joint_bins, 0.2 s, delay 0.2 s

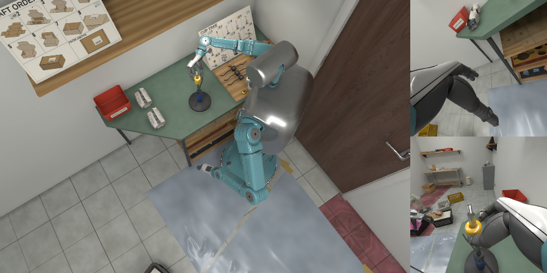R joints 47 24 -37 73 91 -76 -5, 479 -72 1079, -51 49 -71, 71 71 -2, 21, tips 15 22 124, 15 70 125, 7 45 63. L joints -45 40 -5 108 -5 -22 44, 189 360 800, 0 0 -100, -100 0 0, 96, tips 15 12 123, 21 -106 124, 4 -106 125. Torso joints 457. Base. Camera -52 740 2586, 19 -31 -93, -89 -46 -3

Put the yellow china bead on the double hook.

124 121 128 108 127 133 108 17 128 128 128 128 128 128 128 128 128 128 128 128 128 128 128 128 255 128 128 128 128 128 128 128 128 128 128 128 128 128
